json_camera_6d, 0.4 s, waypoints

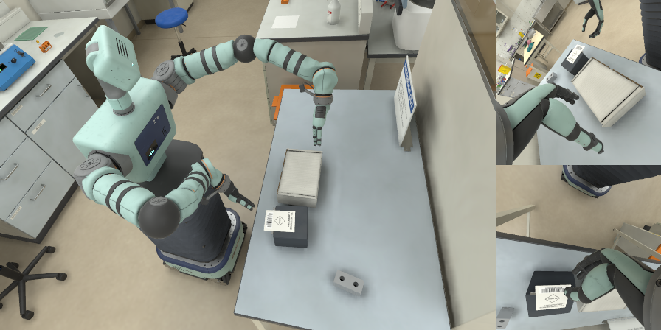R 7 143 988, 81 57 -15, 10 12 99, 26, tips 13 20 104, 18 59 105, 4 58 106. L 255 -118 1049, 22 48 85, 21 -87 44, 81, tips 13 8 104, 18 -87 105, 3 -87 105. Base. Camera 1762, -16 -61 -78
{"right": {"position": [0.007, 0.143, 0.988], "rotation": [-0.577, 0.816, -0.040, 0.096, 0.116, 0.989], "gripper": 0.026, "thumb": [0.013, 0.020, 0.104], "index": [0.018, 0.059, 0.105], "middle": [0.004, 0.058, 0.106]}, "left": {"position": [0.255, -0.118, 1.049], "rotation": [-0.951, -0.081, 0.298, 0.212, -0.873, 0.439], "gripper": 0.081, "thumb": [0.013, 0.008, 0.104], "index": [0.018, -0.087, 0.105], "middle": [0.003, -0.087, 0.105]}, "base": [0.000, 0.000, 0.000]}

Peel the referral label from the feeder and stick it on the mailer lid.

{"right": {"position": [0.022, 0.168, 0.982], "rotation": [-0.328, 0.853, -0.406, -0.061, 0.409, 0.910], "gripper": 0.026, "thumb": [0.013, 0.019, 0.105], "index": [0.018, 0.058, 0.105], "middle": [0.004, 0.058, 0.106]}, "left": {"position": [0.255, -0.118, 1.049], "rotation": [-0.951, -0.081, 0.298, 0.212, -0.873, 0.439], "gripper": 0.081, "thumb": [0.013, 0.008, 0.105], "index": [0.017, -0.087, 0.105], "middle": [0.004, -0.087, 0.105]}, "base": [0.000, 0.000, 0.000]}
